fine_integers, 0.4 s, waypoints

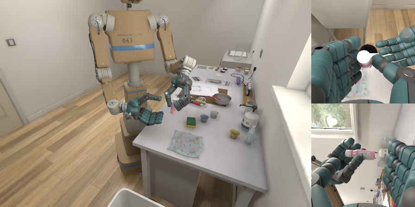R 610 2 262, 48 87 6, 4 5 -100, 98, tips 0 -63 180, 43 61 183, 14 61 183, -14 61 183, -43 61 183. L 640 95 287, 50 -51 -70, -71 -70 1, 20, tips 0 31 179, 43 -15 183, 14 -15 183, -14 -15 183, -43 -15 183. Camera 1334 -272 750, -81 29 -51, 34 94 0
60970,172,26168,-14754,3716,-4091,9817,0,-6333,18015,4273,6065,18345,1424,6065,18345,-1425,6065,18345,-4273,6065,18345,63965,9504,28722,24451,-10166,10158,2024,0,3081,17944,4273,-1522,18339,1424,-1518,18338,-1424,-1531,18343,-4273,-1517,18337

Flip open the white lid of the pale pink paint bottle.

62657,2918,25766,-14782,3750,-4080,9895,0,-6369,17962,4273,6126,18360,1424,6126,18360,-1424,6126,18360,-4273,6126,18360,65179,7786,29640,24428,-10188,10182,554,0,973,17261,4273,-593,17987,1424,-421,17938,-1424,-598,17988,-4273,-591,17986
